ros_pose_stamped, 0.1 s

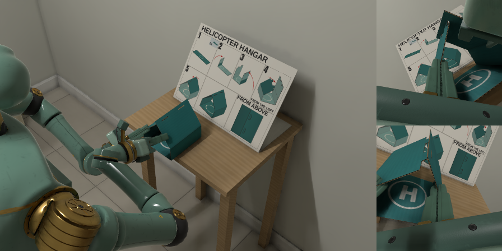R 553 -14 91, 98 -12 -17, 1 -79 61, 0. L 555 73 70, 88 -32 36, 2 -72 -70, 0. Base. Camera -66 -723 1008, 53 51 -68, 69 -72 -1
right_pose: {position: {x: 0.5531, y: -0.0142, z: 0.0914}, orientation: {x: 0.737, y: 0.207, z: 0.594, w: 0.248}}
right_gripper: {position: 0.0005}
left_pose: {position: {x: 0.5547, y: 0.0731, z: 0.0700}, orientation: {x: -0.467, y: 0.319, z: -0.800, w: 0.201}}
left_gripper: {position: 0.0005}
base: {forward: 0.0000, left: 0.0000, turn_left: 0.000}

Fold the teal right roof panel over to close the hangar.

right_pose: {position: {x: 0.5537, y: -0.0147, z: 0.0880}, orientation: {x: 0.740, y: 0.210, z: 0.589, w: 0.248}}
right_gripper: {position: 0.0000}
left_pose: {position: {x: 0.5559, y: 0.0737, z: 0.0694}, orientation: {x: -0.474, y: 0.312, z: -0.799, w: 0.199}}
left_gripper: {position: 0.0000}
